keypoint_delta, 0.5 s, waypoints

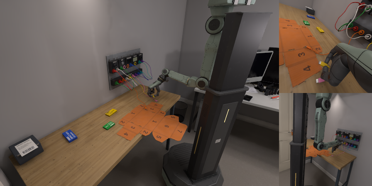R 130 634 1171, 1 98 -20, -100 0 -5, 2, tips 21 40 128, 25 70 131, 8 54 75, -14 52 67. Base. Camera 689, 0 45 89, 100 0 0

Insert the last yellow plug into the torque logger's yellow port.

R508435553461498486474498506t505528482i506473479m500499500r500500500 B500500500
